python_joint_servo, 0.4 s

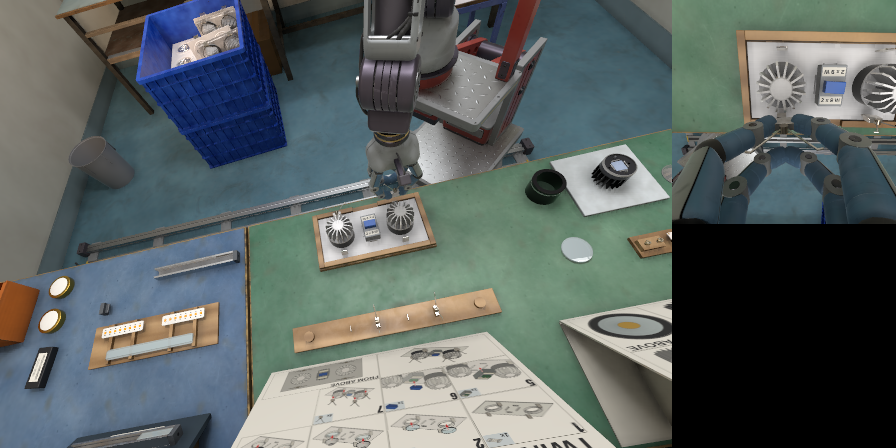R joints -26 20 134 0 25 62, 624 170 100, 0 0 -100, 81 -59 0, 12, tips 18 -13 145, 18 14 145, -18 6 146, -18 -3 146. Torso joints 412. Base. Camera 926 407 655, -25 -43 -87, -66 73 -17
arm.servo_j([-0.457, 0.357, 2.343, 0.008, 0.441, 1.084])
arm.gripper.move(0.012)
arm.move_thumb(0.018, -0.013, 0.145)
arm.move_index(0.018, 0.014, 0.145)
arm.move_middle(-0.018, 0.006, 0.146)
arm.move_ring(-0.018, -0.003, 0.146)
torso.move(0.412)
base.move(0.000, 0.000, 0.000)

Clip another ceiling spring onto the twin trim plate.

arm.servo_j([-0.450, 0.443, 2.397, -0.004, 0.306, 1.130])
arm.gripper.move(0.000)
arm.move_thumb(0.018, 0.017, 0.127)
arm.move_index(0.018, -0.028, 0.116)
arm.move_middle(-0.018, -0.036, 0.111)
arm.move_ring(-0.018, 0.039, 0.110)
